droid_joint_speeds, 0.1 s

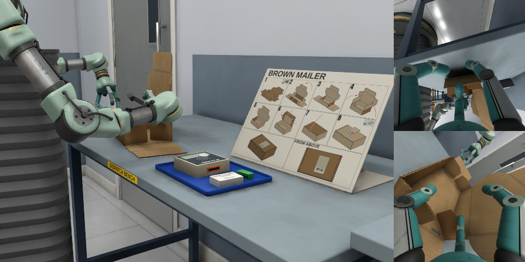R joints 28 16 -29 80 126 -86 11, 470 31 907, -7 97 -22, 88 16 44, 91, tips 0 -56 147, 49 28 147, -40 27 147. L joints 9 58 0 80 122 -106 -124, 413 482 866, 18 -49 -85, 86 49 -10, 36, tips 0 22 153, 24 -14 129, -24 -14 128. Torso joints 424. Base. Camera 188 -1342 1125, 32 93 -20, 95 -32 0

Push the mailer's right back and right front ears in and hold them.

[0.00, 0.00, 0.00, 0.00, 0.00, 0.00, 0.00, 0.10, 0.000, 0.000, 0.000, 0.000, 0.000, 0.000, 0.000, 0.000, 0.000, 0.00, 0.00, 0.00, 0.00, 0.00, 0.00, 0.00, 0.03, 0.000, 0.071, -0.027, 0.094, -0.057, -0.015, -0.094, -0.057, -0.021, 0.000, 0.000, 0.000, 0.00]
